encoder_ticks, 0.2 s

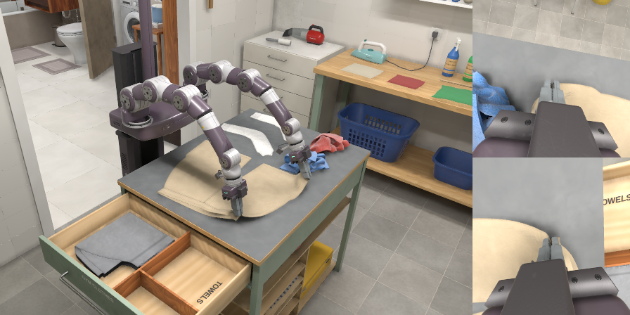R joints 2 61 13 62 0 31 -2, 627 -209 886, 22 0 -97, -1 -100 0, 6. L joints -2 71 5 53 -2 23 3, 715 172 900, 48 0 -88, -2 -100 -1, 5. Torso joints 762. Base. Camera 1351 -1251 1911, -50 69 -52, 80 60 4
2072,2738,2195,2753,2052,2405,2027,6,2028,2861,2100,2648,2022,2305,2078,5,762,0,0,2048

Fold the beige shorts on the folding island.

2072,2684,2216,2804,2053,2367,2027,7,2024,2772,2137,2740,2018,2250,2087,7,762,0,0,2048
